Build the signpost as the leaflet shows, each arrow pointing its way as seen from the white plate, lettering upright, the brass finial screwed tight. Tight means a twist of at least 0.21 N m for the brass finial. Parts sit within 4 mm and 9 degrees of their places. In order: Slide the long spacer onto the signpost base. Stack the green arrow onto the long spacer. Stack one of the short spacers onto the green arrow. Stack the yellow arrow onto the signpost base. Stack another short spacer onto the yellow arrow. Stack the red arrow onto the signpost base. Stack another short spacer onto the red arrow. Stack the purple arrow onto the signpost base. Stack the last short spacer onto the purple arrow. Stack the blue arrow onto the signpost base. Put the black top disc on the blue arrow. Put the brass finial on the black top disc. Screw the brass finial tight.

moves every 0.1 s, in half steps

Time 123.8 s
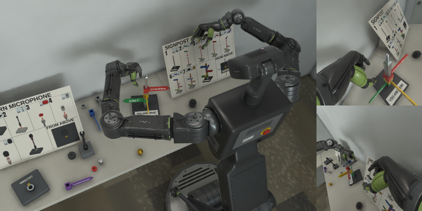C556 R562818553459565436416500554026t515518624i515576626m506543574r490540566l479539560e671813543 L491855522534594493481500402031t515485624i515422625m506456574r490460566l479461560e470803427

L448524489499436486500
L448528487501438485500
L444526488503438487500
L446522490503442487500
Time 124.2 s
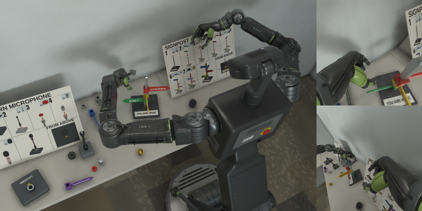C556 R562818553459565436416500554026t515518624i515576626m506543574r490540566l479539560e671813543 L479861521542590512529500404031t515485624i515422625m506456574r490460566l479461560e470803417

L448520489506446488500
L451520491506448490500
L453520490506452490500
L457516491506456492500
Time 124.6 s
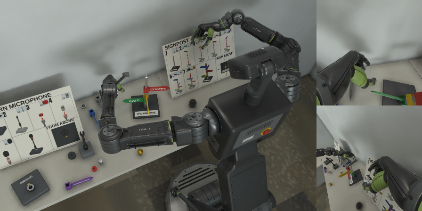C556 R562818553459565436416500554026t515518624i515576626m506543574r490540566l479539560e671813543 L467866520541585533563499423031t515485624i515422625m506456574r490460566l479461560e471803412

L457516489507456494500
L457514489507456494500
L457516489509456494500
L455518490509456496500
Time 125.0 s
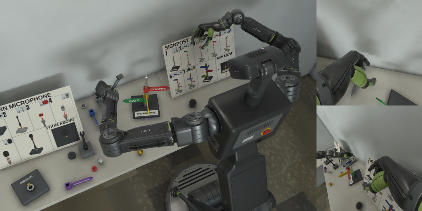C556 R562818553459565436416500554026t515518624i515576626m506543574r490540566l479539560e671813543 L457870518531581549585499448031t515485624i515422625m506456574r490460566l479461560e471806409

L450520489507452496500
L446520488509446496500e503524512
L443520484512442497500e504528516
L443522482512440499500e504532519
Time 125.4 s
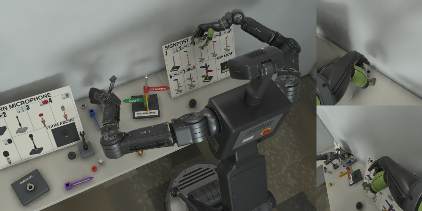C556 R562818553459565436416500554026t515518624i515576626m506543574r490540566l479539560e671813543 L444875516510577563599499484031t515485624i515422625m506456574r490460566l479461560e472811411

L443524476511438502500e506534525
L446524471511440502500
L456522467508446500500
L468516466504456501500
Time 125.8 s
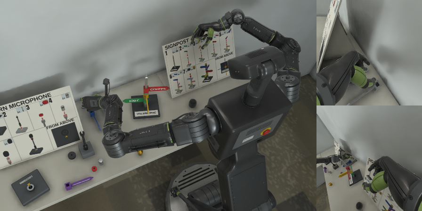C556 R562818553459565436416500554026t515518624i515576626m506543574r490540566l479539560e671813543 L431880510481572567596500528031t515485624i515422625m506456574r490460566l479461560e474818415

L481510470502468502500
L490506476500480502500
L497502486498490500500
hold
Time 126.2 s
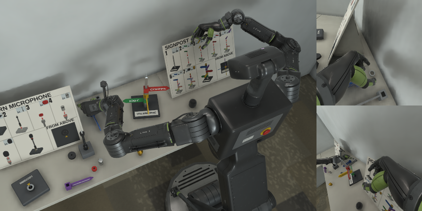C556 R562818553459565436416500554026t515518624i515576626m506543574r490540566l479539560e671813543 L427882505469572563590500544031t515485624i515422625m506456574r490460566l479461560e474820416

L502496500
hold
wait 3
L502496502
hold
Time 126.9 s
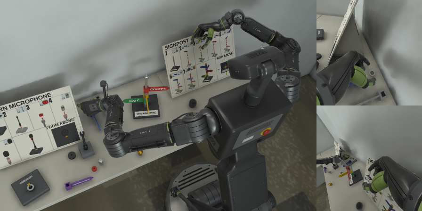C556 R562818553459565436416500554026t515518624i515576626m506543574r490540566l479539560e671813543 L427882505469572562590500544031t515485624i515422625m506456574r490460566l479461560e474820417

hold
hold
L494510501t500498500i500502500
L487522505t501491499i501508499m500500499r500500498l500499499
L483532508t501497500i501503500m499500500r500500499l500499500
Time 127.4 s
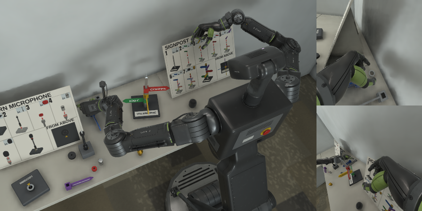C556 R562818553459565436416500554026t515518624i515576626m506543574r490540566l479539560e671813543 L425885506469572562590500544026t515482624i515425625m506456574r490460566l479461559e475822418

L483536508t501490499i501509499m500500498r500500498l500500498
L489536507t500499500i500502500m500500501r500500501l500501500
L497532503t500491499i500509499m500500499r500500499l500500499e507514521
L500526500t499504501i499496501m500500502r500500501l500500501
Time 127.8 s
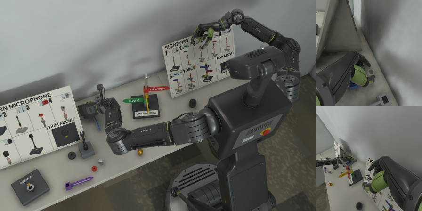C556 R562818553459565436416500554026t515518624i515576626m506543574r490540566l479539560e671813543 L422893507469572562590500544017t516475623i516431624m506457573r490460565l479461559e477826423

L502518500m500500501
L502512498
hold
Ll499500503
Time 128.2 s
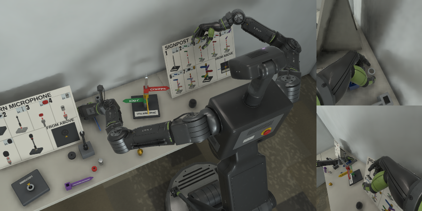C556 R563818553459564436416500554026t515518624i515576626m506543574r490540566l479539560e671813543 L422895507469572562590500544023t515479624i515427625m506457574r490460565l480461557e477827424

hold
hold
L504506499l498500504
L504504499
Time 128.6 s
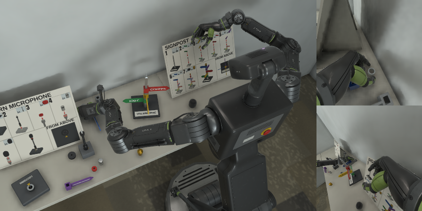C556 R562818553459564436416500554026t515518624i515576626m506543574r490540566l479539560e671813543 L422895507470573561590500544023t515480624i515427625m506457574r490460565l479460558e477827424

L502502500l498501504
L502502500l498501504
Ll499501504
Ll499500504
Ll499500504
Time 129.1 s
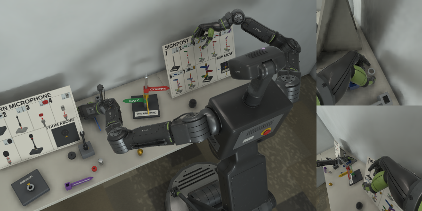C556 R562818553459564436416500554026t515518624i515576626m506543574r490540566l479539560e671813543 L422894507470573562590500544023t515480624i515427625m506457574r490460566l479461559e477826424

hold
Lt500495500i500505500l500500502
Ll500500501
Lt500495500i500505500l500500501
Lt500496500i500506500l500500501
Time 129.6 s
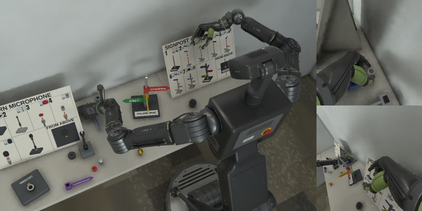C556 R562818553459564436416500554026t515518624i515576626m506543574r490540566l479539560e671813543 L422894508470573562590500544016t515475624i515431626m506457574r490460566l479461559e477826424

Lt500496500l500500501
Lt500496500i500506500
Lt500498500i500501500
Lt501496499i501505499l499500500
Lt501492498i501509497m500500497r500499498l499500498
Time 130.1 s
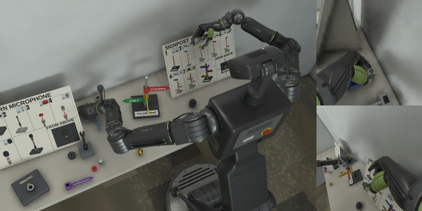C556 R562818553459564436416500554026t515518624i515576626m506543574r490540566l479539560e671813543 L422894508470572562590500544012t515472625i515435626m506457574r490460566l480461558e477827424

Lt501490497i502511496r500500497
Lt500489497i501511497m500500497r500500497l500500498
Lm500500497r500500497l500499498
Lm500500497r500500497l500499498
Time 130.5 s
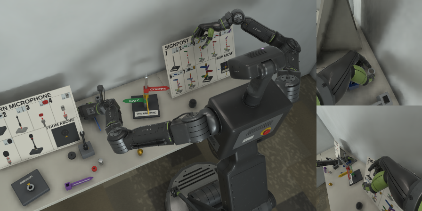C556 R562818553459565436416500554026t515518624i515576626m506543574r490540566l479539560e671813543 L422895508469572562590500544010t516472624i515436625m506456570r490460562l479460556e477827424

Lm500500497r500500497l500499498
hold
Lm500500497r500499497l500499498
hold
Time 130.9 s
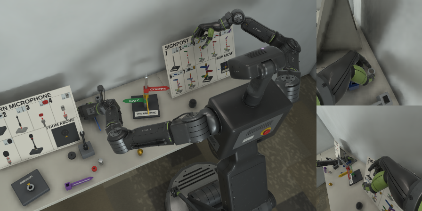C556 R562818553459565436416500554026t515518624i515576626m506543574r490540566l479539560e671813543 L422895508469572563590500544010t516472624i515437625m507456567r490460559l479459553e477827424

L503496497m500500497l500499498
L503482497500502500500m500500497r499499498
L506460499500506500500t500491498i502509498m500499498l500500499
L517432502500518500500t500497499i501504499r499498499
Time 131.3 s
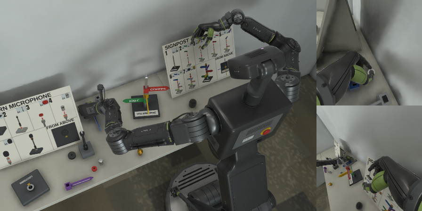C556 R562818553459564436416500554026t515518624i515576626m506543574r490540566l479539560e671813543 L423891508471572563591500542005t515468623i516441625m507456563r490458557l478458551e476825422

L528412506500530500500t501499500i500501500m500500502r500499501l500501501
L540402505500542500500t501498500m500500503r500500502l501501502
L551400507502550500500t500497499i500503499
L561404505502552500500t500496499i500504499m500500501
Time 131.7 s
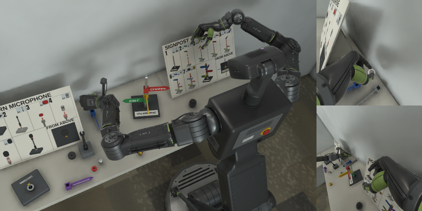C556 R562818553459565436416500554026t515518624i515576626m506543574r490540566l479539560e671813543 L432871509491572569599500514006t515468624i516440625m507456566r490458558l479459553e473812409

L567408505500552500500t501495499i501505499m500500499r500500499
L571414504500552500500t501493498i501506498m500500498r500499498l500499499
L574420501500550500500i501507498m500499498l500499498
L578424499500548500500t501492498i501506498
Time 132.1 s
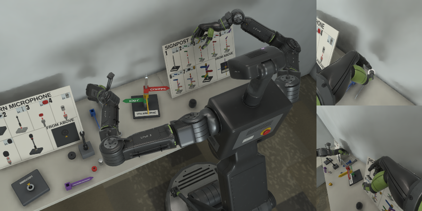C556 R562818553459564436416500554026t515518624i515576626m506543574r490540566l479539560e671813543 L447853510517572567597500476005t515469624i516441625m507455564r490457557l478458552e473801398

L579430496502546500500t501491498i501507498m500499499
L581436496502542500500
L583438493500542500500
L587440492500544500500
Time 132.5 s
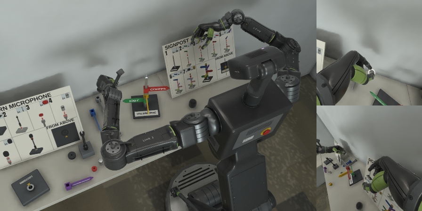C556 R562818553459565436416500554026t515518624i515576626m506543574r490540566l479539560e671813543 L465839509538572558584499446006t515468624i516442625m507455563r490457557l478458551e475795392

L584444491502544500500
L582446491502544500500t501490497r500499499
L578448492500544498500
L567454495500542498500
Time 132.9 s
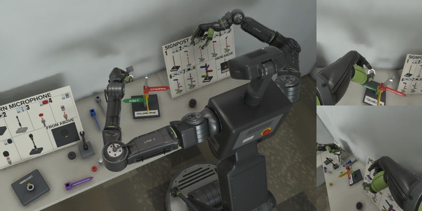C556 R562818553459565436416500554026t515518624i515576626m506543574r490540566l479539560e671813543 L483827507555571544563499422005t515468624i516442625m507455563r490457556l478458551e476793390

L551464499500536500500
L531474503500526500500
L517480502500516500500t501493498i500504499
L510490500500508500500t501496499i500501500m500501501r500501501l500501501
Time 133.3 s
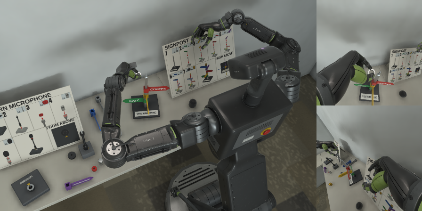C556 R562818553459565436416500554026t515518624i515576626m506543574r490540566l479539560e671813543 L491822506563571531545499411006t515468624i516441625m507455563r490457556l478458551e475794393

L504496499i500502500m500501503r500501503l500501502
Lr500501503l501501503
Li501504499m500501503
L504498501
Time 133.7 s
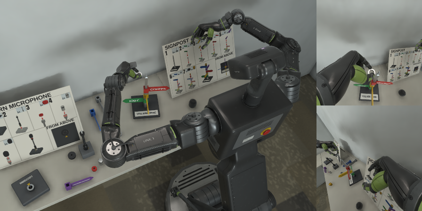C556 R562818553459565436416500554026t515518624i515576626m506543574r490540566l479539560e671813543 L491821506563571531545499410005t515468624i516440625m507456566r490458559l479459554e474795394

L516496507
L530494514498500502500
L539496518499500504500
L539500520499500504500t501495499r500501501
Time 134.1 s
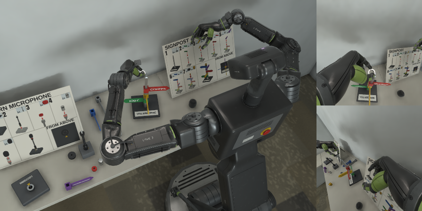C556 R562818553459565436416500554026t515518624i515576626m506543574r490540566l479539560e671813543 L496821509562572530545499410005t515468624i516441625m507456567r490458559l479459554e473796397

L528510514
L513520505500500502500
L506526499
L503532497
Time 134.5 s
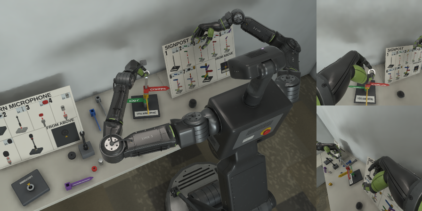C556 R562818553459565436416500554026t515518624i515576626m506543574r490540566l479539560e671813543 L500825511561573530544500410005t516468624i516441625m507456567r490459560l479459554e473797399

L502544498
L502554500e498504502
L502566500e499504504
L503570497i500505499
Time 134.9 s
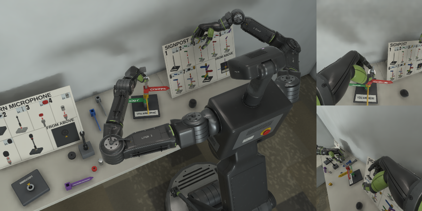C556 R562818553459565436416500554026t515518624i515576626m506543574r490540566l479539560e671813543 L500837511561573530544500410005t516468624i516440625m507456567r490459560l479459554e473798399

L504562499t500495498i500506498r500500499
L504550499t500494499i501508498m500499499r500499499l500500499
L502530500t500496499i500505499
L503518497
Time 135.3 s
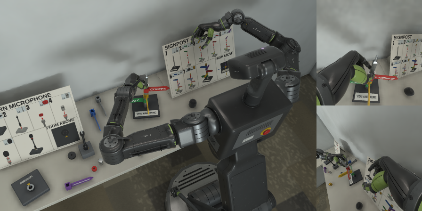C556 R562818553459565436416500554026t515518624i515576626m506543574r490540566l479539560e671813543 L500849511561573530544500410005t516468624i516440626m507456566r490458559l479459553e473801400

L503508497t500495499
Lt500494499i501507498
Lt499493498i501508497m500500499r499500499
Li501510497m500500498r499500498l500499499
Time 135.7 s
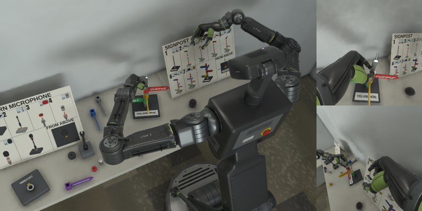C556 R562818553459565436416500554026t515518624i515576626m506543574r490540566l479539560e671813543 L500849511561573530544500410005t517467624i515440626m507455566r490458559l479459553e473801400

R506496499500502500500 Lt499494499i501507498r500500499
R516488496500506500500 L504500499t500498500i500502500m500500501r501500500l501500500
R531474493500514500500 Lt500501500i500498500r501500501l500501501
R553454490500526500500 Lt500503500i500496500r500500501
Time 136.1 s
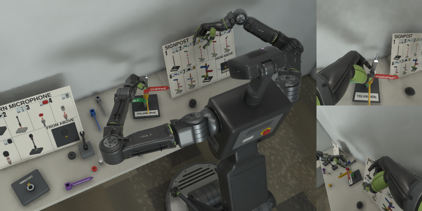C556 R565816552455565438419501559026t515518624i515576626m506543574r490540566l479539560e675812542 L500849511561573530544500410006t517468624i515439626m507455566r491458558l479459553e473801400

R571438488500536502500 L504498499t499506500i499493500m500500501r500500501
R583426487500542502500 L499494496t498517500i499485500m500501503r500502503l501501502
R587416486500546500500 L492486494t498518500i500488500m499501505r500501505l501501504
R587414486500548500500 L481474490t498510500m499501505
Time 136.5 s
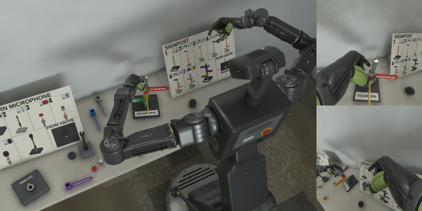C556 R582800551438565456442500581026t515518624i515576626m506543574r490540566l479539560e695801533 L500849510561573530544500410026t516482625i515426626m507456569r491459562l479461555e473800399

R585414485498548500500 L472466486t499500500i500499500m500500504r499500503l500500504
R582412483498548500500 L467458481m500500503r499500502l500500502
R578416482500548500500 L464452479t500497500l500500502
R568430482500542500500 L465450481r500500501
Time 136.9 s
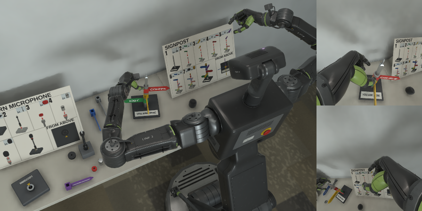C556 R600782549425564483476499597026t515518624i515576626m506543574r490540566l479539560e707792522 L492840507561573530544500410027t515482624i515424626m506457574r490459565l479461559e474797395

R556444483498534498500 L468450485502500498500
R536464488498524498500 L484446491506500488500
R521478493500514500500 L493446497507500484500
R512488497500506500500 L500456498505502487500
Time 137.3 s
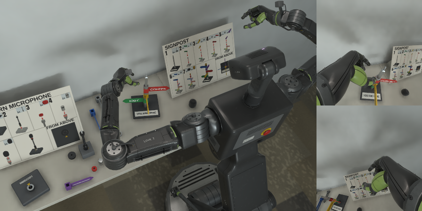C556 R609773547423564498497499600026t515518624i515576626m506543574r490540566l479539560e709789520 L488829505566568532545500410026t515482624i515424626m506457574r490459566l479461560e475794392

L502472500504500491500
L502486500503500495500
R500500498
hold
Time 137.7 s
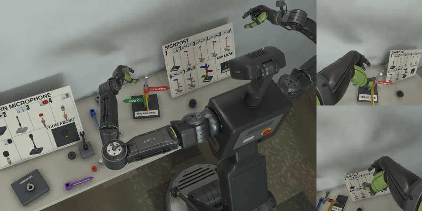C556 R609772547423564498497500600026t515518624i515576626m506543574r490540566l479539560e708789520 L488825505569565533544499410026t515482624i515424626m506457574r490459566l479461560e475794392

hold
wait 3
L502500498
hold
hold
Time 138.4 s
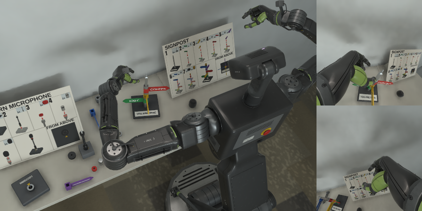C556 R609773547423564498497500600026t515518624i515576626m506543574r490540566l479539560e708789520 L488825505569565533544499410026t515482624i515424626m506457574r490459566l479461560e475794392

hold
B500503500
B500512500
B500524499
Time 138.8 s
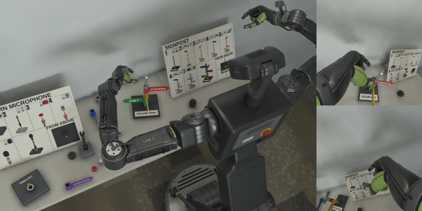C556 R608773546423564498497500600026t515518624i515576626m506543574r490540566l479539560e706789519 L486825504568565533544499410026t515482624i515424626m506457574r490459566l479461560e473794391

L490500494500500498500 B500535499
B500544500
B500551500
B500554499
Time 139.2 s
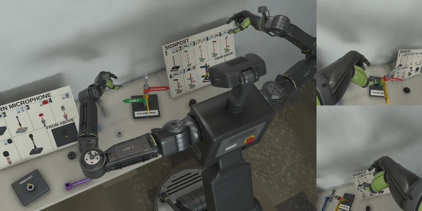C556 R587772536424564498497500600026t515518624i515576626m506543574r490540566l479539560e689789512 L466825495569564533544498410026t515482624i515424626m506457574r490459566l479461560e457794383

B500555498
B500554499
B500550499
R504498499 B500543499
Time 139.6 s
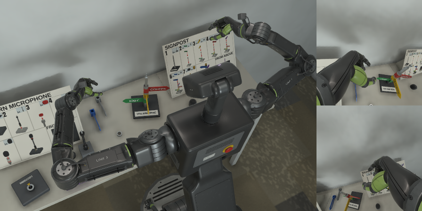C556 R567772526424564499498500600026t515518624i515576626m506543574r490540566l479539560e669789500 L446825485569564533544499410026t515482624i515424626m506457574r490459566l479461560e435794373

B500534500
B500523500
B500511500
hold
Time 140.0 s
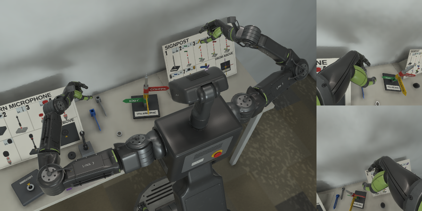C556 R559772522424564499498499600026t515518624i515576626m506543574r490540566l479539560e660789494 L438825481569564533544499410026t515482624i515424626m506457574r490459566l479461560e425794369

hold
hold
hold
hold
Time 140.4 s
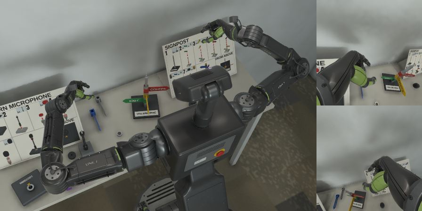C556 R560773522423564498498500600026t515518624i515576626m506543574r490540566l479539560e659789495 L439825482569565533544499410026t515482624i515424626m506457574r490459566l479461560e425794368

hold
hold
hold
L504498499
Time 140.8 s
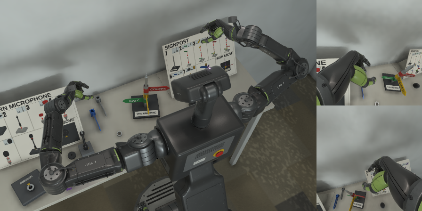C556 R560772522423564498498500600026t515518624i515576626m506543574r490540566l479539560e659789495 L439825481569564533544499410026t515482624i515424626m506457574r490459566l479461560e425794368

L498500492500504500500t500501500i500499500
L492504481498512502500
L485512469498522502500
L478518456498532502500t500501500
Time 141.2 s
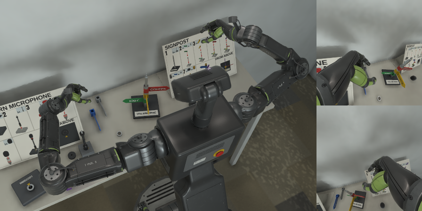C556 R560772522423564498498500600026t515518624i515576626m506543574r490540566l479539560e659789495 L436827476572565523532498405028t515483624i515424626m506457574r490459566l479461560e425794368

L469526446500540502500
L459534438500548502500
L454544433501550504500
L451550429501548504500
